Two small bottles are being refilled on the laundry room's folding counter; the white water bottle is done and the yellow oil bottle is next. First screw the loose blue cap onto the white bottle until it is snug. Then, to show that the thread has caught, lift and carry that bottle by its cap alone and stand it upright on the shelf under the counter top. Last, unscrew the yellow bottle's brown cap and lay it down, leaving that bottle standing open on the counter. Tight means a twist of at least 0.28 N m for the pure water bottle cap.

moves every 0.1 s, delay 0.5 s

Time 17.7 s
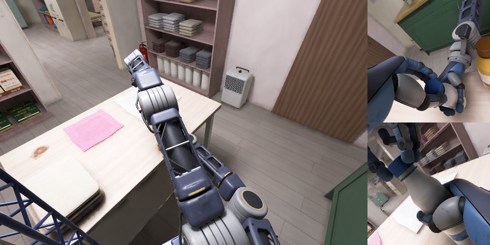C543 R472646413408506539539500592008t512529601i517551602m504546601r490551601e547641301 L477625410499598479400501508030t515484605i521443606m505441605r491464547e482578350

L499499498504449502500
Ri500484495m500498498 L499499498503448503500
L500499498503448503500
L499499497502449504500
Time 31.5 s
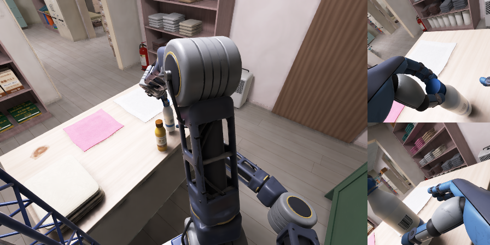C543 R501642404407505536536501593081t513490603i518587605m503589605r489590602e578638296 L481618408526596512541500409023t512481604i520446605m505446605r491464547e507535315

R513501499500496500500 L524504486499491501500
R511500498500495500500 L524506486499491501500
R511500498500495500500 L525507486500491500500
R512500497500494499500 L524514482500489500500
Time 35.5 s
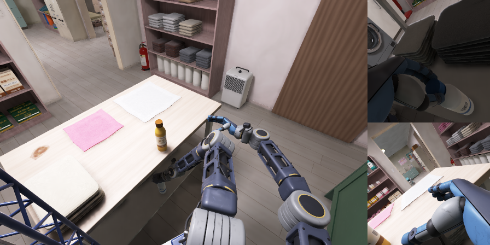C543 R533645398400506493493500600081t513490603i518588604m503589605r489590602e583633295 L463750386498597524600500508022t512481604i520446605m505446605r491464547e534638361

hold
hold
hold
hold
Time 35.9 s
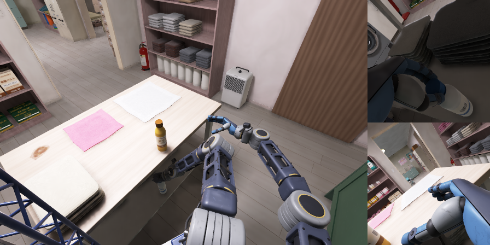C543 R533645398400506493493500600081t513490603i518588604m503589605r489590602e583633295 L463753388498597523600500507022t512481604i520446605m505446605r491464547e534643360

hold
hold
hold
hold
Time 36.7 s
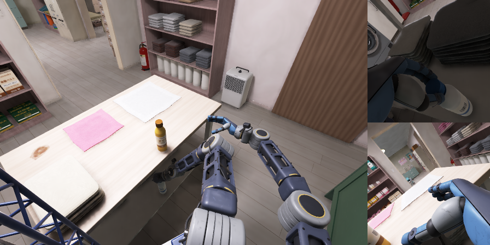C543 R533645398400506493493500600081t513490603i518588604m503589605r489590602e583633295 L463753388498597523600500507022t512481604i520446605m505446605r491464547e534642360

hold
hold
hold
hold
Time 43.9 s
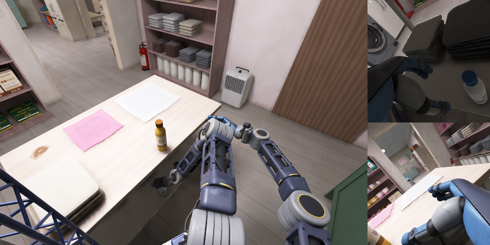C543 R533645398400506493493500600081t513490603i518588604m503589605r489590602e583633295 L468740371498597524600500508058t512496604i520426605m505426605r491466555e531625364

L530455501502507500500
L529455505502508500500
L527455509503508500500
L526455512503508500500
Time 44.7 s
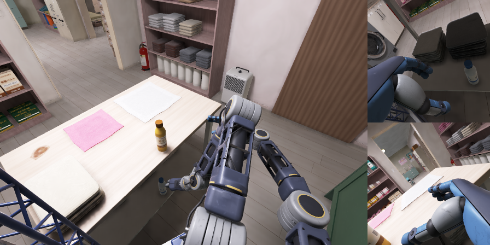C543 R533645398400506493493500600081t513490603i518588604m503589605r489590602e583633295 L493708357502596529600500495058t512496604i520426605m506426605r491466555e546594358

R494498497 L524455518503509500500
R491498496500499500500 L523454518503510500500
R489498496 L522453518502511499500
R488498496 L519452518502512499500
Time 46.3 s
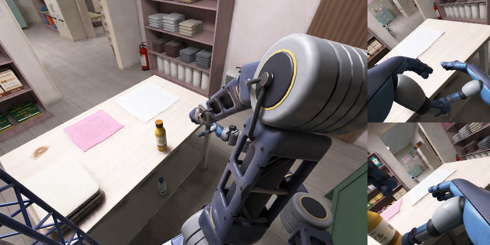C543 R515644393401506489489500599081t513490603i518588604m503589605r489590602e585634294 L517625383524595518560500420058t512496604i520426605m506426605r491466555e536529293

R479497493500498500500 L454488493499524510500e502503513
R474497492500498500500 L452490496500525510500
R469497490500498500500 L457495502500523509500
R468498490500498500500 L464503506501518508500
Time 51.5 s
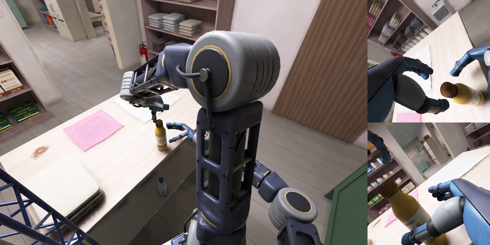C543 R483644384402506482482500598081t513490603i518588604m503589605r489590602e577634298 L474616382500600500481500402048t513490604i520429605m506429605r491466555e517531307

R490501497
hold
L499499499
hold
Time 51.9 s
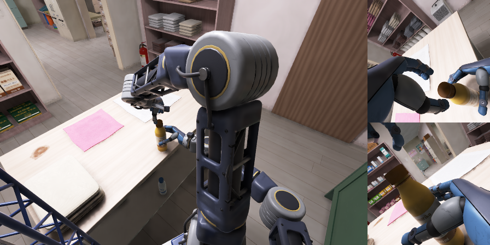C543 R472646382402506482482501598081t513490603i518588604m503589605r489590602e571636299 L475618382500600500481500402051t513493604i520429605m506429605r492466556e517531308

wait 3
Rt500517502i500488501m500488500r500488500 L499503499t500494500i500503500m500502500
L499506499t501480498i499510500m499509499r500500498
Rt500516501i500488500m500488500r500489500 L499508499500500501500t500492500i500504500m500503500r500500499
Rt500511500i500491500m500488500r500489500 L500508499t502478496i499512499m499512498r500500498
Rt500511500i500489500m500488500r500489500 L500508499t500508501i500498500m500499501r500500501
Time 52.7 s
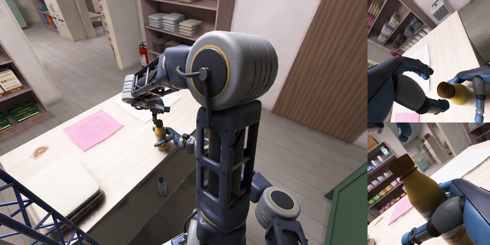C543 R469647381402506482482501598081t513490603i518588604m503589605r489590602e568637300 L475618382500600500481500402052t513493604i520429605m506429605r491466556e517531308

Rt500513500i500488500m500488500r500489500 L500507499
Rt500512500i500489500m500488500r500488500 L499508498
Rt500510500i500488500m500488500r500488500 L499508499t499508500
Rt500498500i500487500m500488500r500487500 Lt499502500
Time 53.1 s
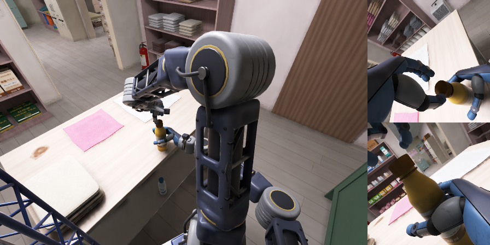C543 R469647381402506482482501598059t513505605i518576606m503578605r489579602e568637300 L474621382500600500481500402033t513481604i519435605m505434605r491466555e517532310

Rt501507498i500495499m500500499r500495500 L500500499
Rt503526491i499488496m501498498
Rt505543480i499483493m501495496
Rt505540478i499479491m501492496r501496498
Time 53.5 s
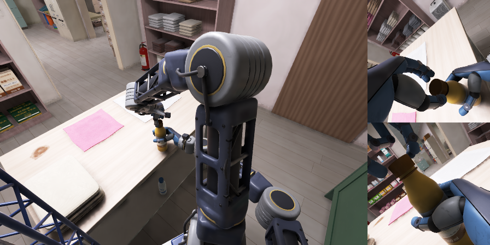C543 R469647381402506482482501598033t513518605i518563606m503564605r489566603e568637300 L475625382500600500481500402040t513486605i519434605m505434605r491466555e516533312

Rt504533482i499476491m500492497r501489496
Rt504529485i499476491r501488496 Lt500494500i500505500m500505500
Rt504528486i500478493m500497499r501490497 L500498500500499500500
Rm500498500 L501498502m500505500
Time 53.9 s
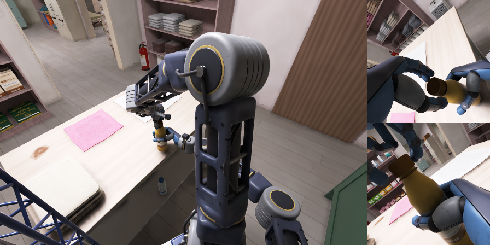C543 R469647381402506482482501598023t513521604i518557605m503557604r489556603e568636300 L475626382500600500481500402042t512488605i520433605m505433605r491466556e516533313

L500499501500499500500t500495500i500498500m500499500
Lt500496500
Lt500496500
Lt500495500
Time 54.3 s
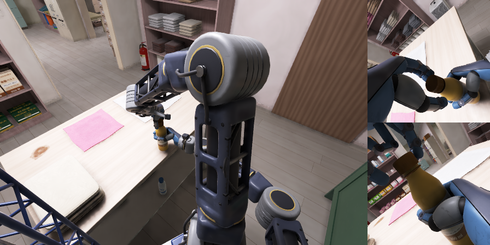C543 R469646381402506482482500598009t513531601i514556603m504549601r490554601e568636300 L475626382500600500481500402041t512488605i519434605m505434606r491466556e516533313

Lt500495500
L500498499t500495500
Rt502529485i502478493m500498499r500494498 Lt500500499m500501500
L500499499500498500500t501490496i500506499m500507498r500500499
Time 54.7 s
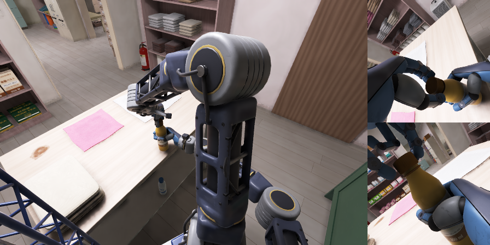C543 R469646381402506482482500598010t514530601i515556603m504549602r490553601e568637300 L475626383499600500483500402033t512481605i520435605m505436606r491466556e517533313

L499499499500489500500t503475490i499514498m500514496r500500498
Ri496481494 L500498500500480500500t505460479i498521495m499520492r500500497
L500498500501476500500t506460477i498518495m499518492
L500499500501474500500t507459476i498519494m500518492r500500498
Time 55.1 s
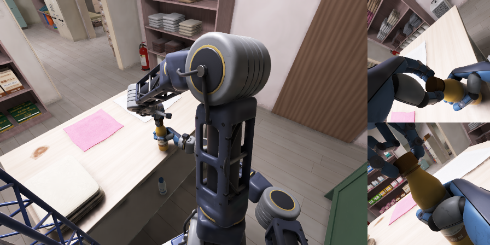C543 R469646381402506482482500598010t514530601i515556603m504549602r490553601e568637300 L475626383499600500483500402030t512477605i520434605m505435606r491466556e517533313

Rt502528486i498479493m500498499 L500498500500472500500t507461478i498520494m500519492r500500498
L500498500500469500500i498521493r500500498e531505504
L500499500500466500500t508461477r500500498
Ri497480494 L499499500500464500500e568530529
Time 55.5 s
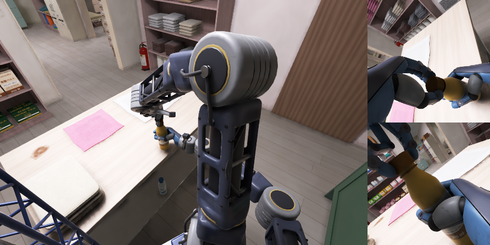C543 R469647382402506482482502598009t514530601i522555603m504548601r490553600e568636300 L475626383499600499498499400022t512475604i519440605m505441604r491466554e519532311

L499498500501464501500r500499498
R499498498 L500498500501463501500e565550533
Ri500478493m500498499 L500498500501462501500e551551529
L499498500501460501500m502518492r500499498
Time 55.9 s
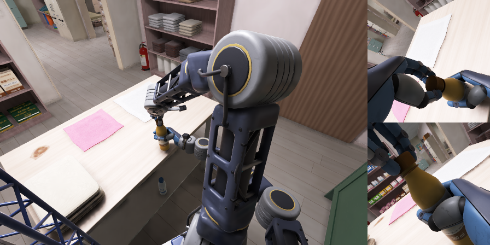C543 R469647381402506482482501598008t514530601i519555603m504548601r490552600e568636300 L475626383500600499540499408021t511474604i519439605m503441604r491466551e527532309

L499498500501456501500
Ri498479494 L499499500500453501500
L499499500500450501500
L499499499500448501500
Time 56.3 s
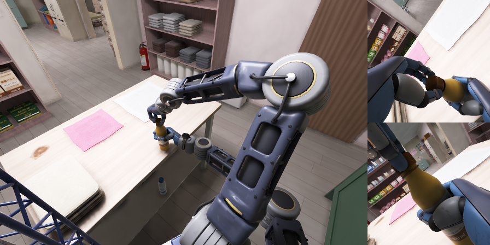C543 R469646381402506482482501598009t512531601i516556603m503548601r489552600e568636300 L475626383501600499581499442021t512473604i519439605m503442604r491466549e555548322

L498499499500447501500
L498499499500448501500e464525531
L499500498500456501500
Rt504528487i500478492 L499500498500467500500
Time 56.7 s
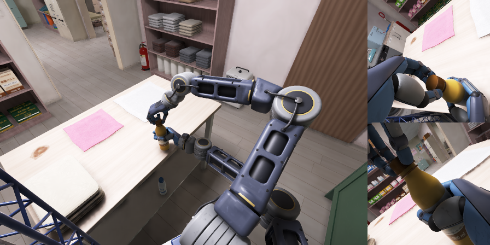C543 R469646381402506482482501598009t513531601i519556603m503548601r490552600e568636300 L475625383501600500600499503021t513473604i520439605m505441605r491465547e569576338

L499500498500482500500
hold
Rt504529486i496481494m500498499
L499500499500499500500t505462478r500499499
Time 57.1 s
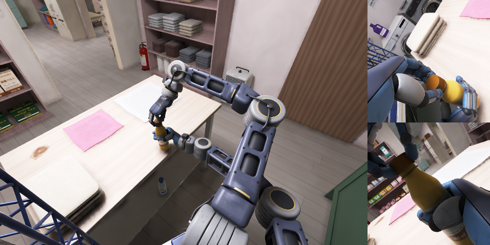C543 R468646381402506482482501598009t512530601i517556604m503547601r490552600e568636300 L475625383500600500569500572021t513473604i520439605m505441605r491465547e558591352

hold
Ri500480493
Lt503471487i498515496m500513495
L499500498500501501500t501491497i499505499m500504499
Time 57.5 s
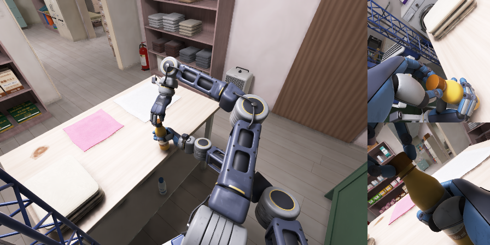C543 R468647381402506482482501598008t512529601i521554603m503547601r490552600e568636300 L475625383500600500544500590021t513473604i520439605m505441605r491465547e551593356

L499500498500502501500t500501500i500499500m500499500
Lt500503500i500497500m500497500
Lt500506500i500495500m500495500r500501501
Lt500511500i500493500m500493500r500501504
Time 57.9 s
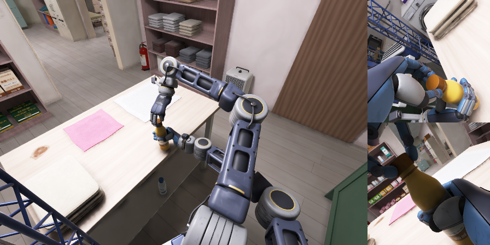C543 R468646381402506482482500598008t511530601i517555603m503547601r490552600e568636300 L475625383500600500544500590021t513473604i520439605m505441605r491464546e551593356

L500499499500503500500t500512500i500497500m500495500
Rt506529486m501498498 L500499499500515500500t500507500i500502500m501500500r500501504e512500495
L500499499500528500500t500501500m500502500r500501505
L500498499500540500500
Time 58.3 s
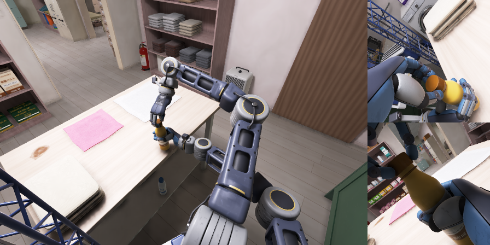C543 R468647381402506482482501598008t512530601i519554603m503547600r490552600e568636300 L475625383499600500545500589026t513476604i520437605m505439605r491464546e552593356

L499498499500548499500r500501504e533479473
L499499499500551500500
Rm500499500 L500499499500551500500
L500498499500550500500e506447464
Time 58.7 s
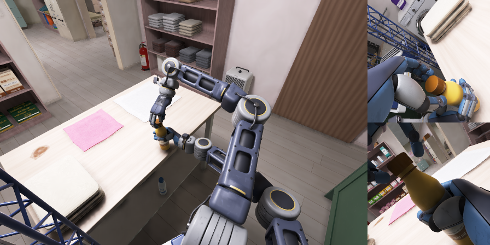C543 R469647381402506482482501598008t512530601i519554603m504547600r490552600e568636300 L475626383499600500554501584042t512487604i520433605m505433605r491465550e554593354

L499498499500548501500
L499499498500543501500
L499499499500538500500e456436463
L499499499500536500500e444442464
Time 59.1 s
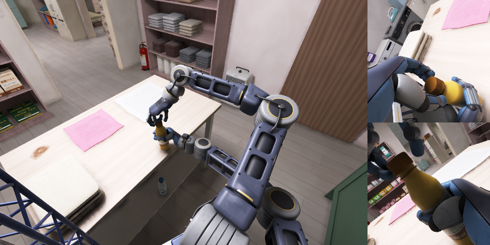C543 R469647381402506482482501598008t512530601i519554603m504547600r490552600e568636300 L475626383500600500595500531038t513486604i520435605m505435605r492466555e567584343

L499499499500534500500
L499499499500532500500e430459467
L499498499501532500500e437473472
Rt506529486 L499497499501532500500
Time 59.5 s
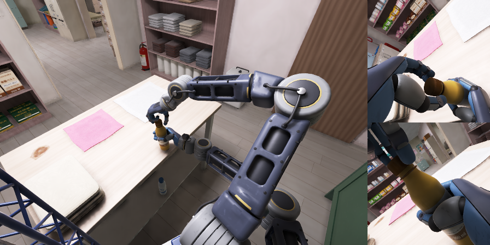C543 R469647381402506482482501598008t512530601i519554603m504547600r490552600e568637300 L475626383500600499592500461038t513486604i520435605m505435605r492466555e562557327

L500498499500532500500
L500498499500532500500
L499498499500532500500
L499499499500531500500
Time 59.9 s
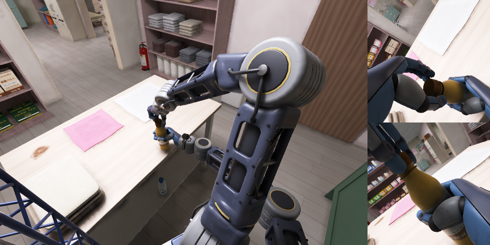C543 R469646381402506482482501598008t512530601i519554603m504547600r490552600e568636300 L475626383500600499560499420038t513486604i520435605m505435605r492466555e535535312

L500500499500525500500
L500499499500513500500
hold
L499499499
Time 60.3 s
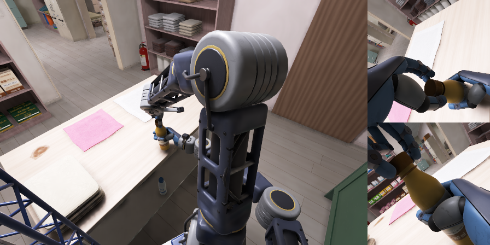C543 R469646381402506482482501598008t513529601i519554603m504547600r490552600e568636300 L475625383500600500516500401038t513486604i520435605m505435605r492466555e517530306

hold
hold
L497498498501499500500t500496500i500505500m500504500
L496498497501498500500
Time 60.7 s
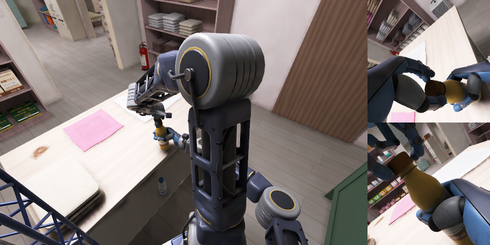C543 R469646381402506482482501598008t513529601i519554603m504547600r490552600e568636300 L475625383499600500481499402038t513486604i520435605m505435605r492466555e513532310

Li500505500m500504500
Rt506528487i497480493m500498499r500495498 Lt500497500i500505500m500504500
L499499499t500497500i500505500m500504500
L499499499500498500500i500501500m500504500
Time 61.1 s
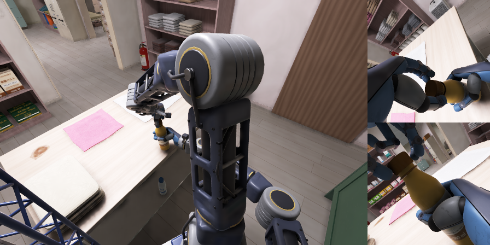C543 R469646381402506482482501598008t513529601i519554603m504547600r490552600e568636300 L475625383499600499481499402038t513486604i520435605m505435605r492466555e513532310

Ri501481494r500497500 L499499498500487500500t500497501m501500500
L500499498500475499500t500497501i500499500
L500499498500469499500t500496501
Rr501497499 L499499498500468500500t500495500
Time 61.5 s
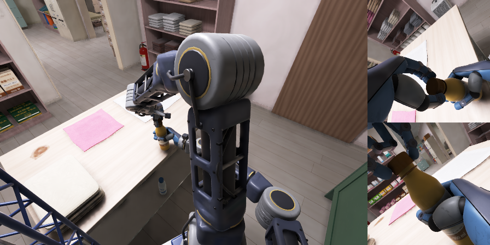C543 R469646381402506482482501598008t513529601i518554603m504547600r490551600e568636300 L474625383499600500483500401029t513482604i520441605m505440605r492466555e512532310

Rt505529486m500501501 L499500498500469500500t500494499m499502499
L499500498500469500500t500498499i500503499
L499500499500470500500t501482493i498512497m499511496r500500499
L500499499500470501500t503468484i497521493m499520492r500500497
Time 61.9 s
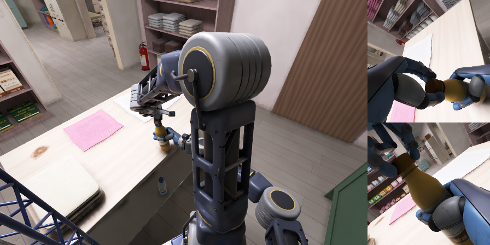C543 R469646381402506482482500598008t514529602i514554603m504546600r489549600e568636300 L474625383500600500502500400027t513479605i520441606m506438606r492466555e515531307

L500499499500469501500t505460476i497525491m499525490e568535532
Rt504529486i502480493m500501501 L500498499500465500500m499525490e564544533
L499498498501461500500r500500498e554549533
L498498498501457500500t504463478m501525489r500500498e544556535
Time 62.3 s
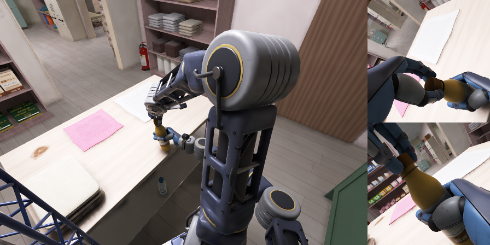C543 R468646381402506482482500598009t514529602i514554603m504546600r490548599e568636300 L474625383500600500548500412024t513475605i521439606m505436606r492466555e525531307

L497498498500454500500i493518492m503527487r500500498
L498498498500452500500
L498499497500449500500m500527487r500500498
L498499497500447500500m496525489
